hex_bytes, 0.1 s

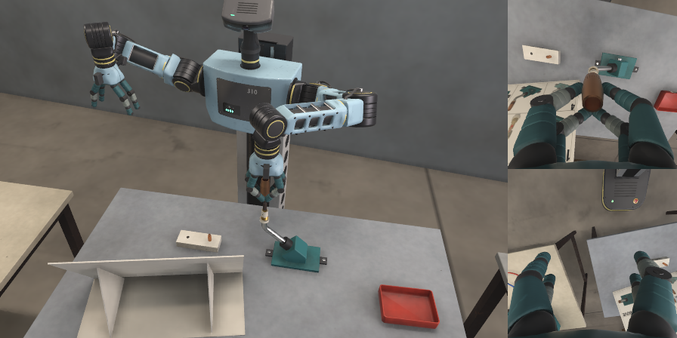R -426 645 1102, 0 100 0, 94 0 -35, 112, tips 19 -66 131, 19 66 131, -19 66 131, -19 -66 131. L 36 712 770, 0 100 0, 100 0 -3, 21, tips 19 18 131, 19 -18 131, -19 -6 127, -19 6 127. Base. Camera 972, 1 63 77, 100 -1 0

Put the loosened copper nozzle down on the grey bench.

8008008008008008000008008008008008008008008008008008008008AC7197F7800802A96F388008008008008008008007E980E80081780E800800800
